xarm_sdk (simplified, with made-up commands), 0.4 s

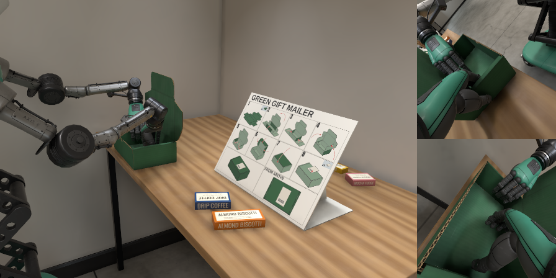R 577 -18 807, 9 -1 -100, 12 99 1, 80, tips 15 0 124, 21 95 126, 4 94 125, -13 95 121, -28 96 106. L 582 170 816, 1 1 -100, 31 95 1, 4, tips 16 -53 123, 21 -75 125, 4 -69 125, -12 -67 121, -27 -86 109. Base. Camera 138 -1134 1265, 50 80 -32, 85 -53 1
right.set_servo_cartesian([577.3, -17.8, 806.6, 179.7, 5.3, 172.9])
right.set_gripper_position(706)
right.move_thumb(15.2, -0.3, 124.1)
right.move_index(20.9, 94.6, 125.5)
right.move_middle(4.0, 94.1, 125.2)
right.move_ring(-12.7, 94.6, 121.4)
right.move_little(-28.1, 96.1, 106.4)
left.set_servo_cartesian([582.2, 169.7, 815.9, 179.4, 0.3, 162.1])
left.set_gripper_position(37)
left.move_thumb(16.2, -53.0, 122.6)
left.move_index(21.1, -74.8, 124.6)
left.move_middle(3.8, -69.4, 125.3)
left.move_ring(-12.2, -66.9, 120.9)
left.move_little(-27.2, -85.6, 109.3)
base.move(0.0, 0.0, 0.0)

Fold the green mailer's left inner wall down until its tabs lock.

right.set_servo_cartesian([577.3, -17.8, 806.5, 179.7, 5.3, 172.9])
right.set_gripper_position(699)
right.move_thumb(15.4, -0.1, 124.2)
right.move_index(21.7, 94.7, 124.8)
right.move_middle(4.1, 93.5, 125.2)
right.move_ring(-12.7, 94.2, 121.8)
right.move_little(-28.0, 96.9, 106.0)
left.set_servo_cartesian([580.4, 169.9, 817.3, 179.3, 0.2, 162.1])
left.set_gripper_position(0)
left.move_thumb(10.2, -67.0, 115.6)
left.move_index(21.0, -69.5, 124.0)
left.move_middle(4.8, -60.4, 122.3)
left.move_ring(-12.2, -67.9, 120.9)
base.move(-0.1, 0.0, 0.0)
